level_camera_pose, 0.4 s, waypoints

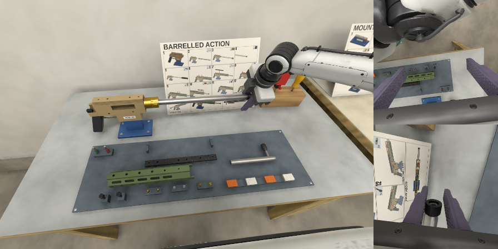R 234 447 475, -4 94 35, 9 35 -93, 33. L -265 135 -7, 0 100 0, -99 0 -10, 128. Base. Head -6 51. Camera 1344, 0 78 63, 100 0 0
R558612369496594535509535407033 L434534248500600500401500490128 B500500500 E500500

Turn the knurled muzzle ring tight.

R558612372496594534510534407031
